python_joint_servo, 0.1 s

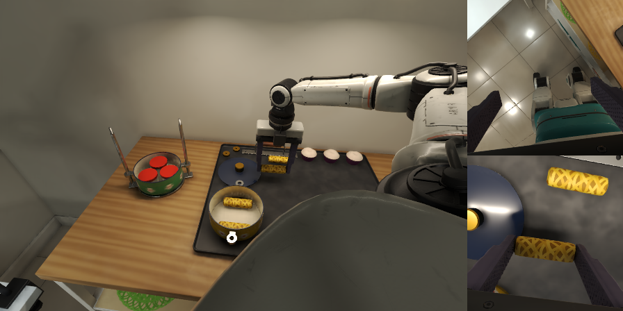R joints 70 92 -86 90 91 -74 57, 349 -580 59, 0 0 -100, -85 -52 0, 84. L joints 138 21 -89 88 -44 108 -105, 333 68 469, 0 0 -100, 0 -100 0, 128. Torso joints 396. Base. Head -53 39. Camera 122 -68 556, 47 -62 -63, -79 -61 0
right.servo_j([1.221, 1.602, -1.493, 1.575, 1.580, -1.297, 0.997])
right.gripper.move(0.084)
left.servo_j([2.414, 0.374, -1.550, 1.538, -0.765, 1.886, -1.834])
left.gripper.move(0.128)
torso.move(0.396)
base.move(0.000, 0.000, 0.000)
head.move(-0.918, 0.684)

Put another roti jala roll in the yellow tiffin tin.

right.servo_j([1.229, 1.617, -1.454, 1.745, 1.546, -1.346, 1.165])
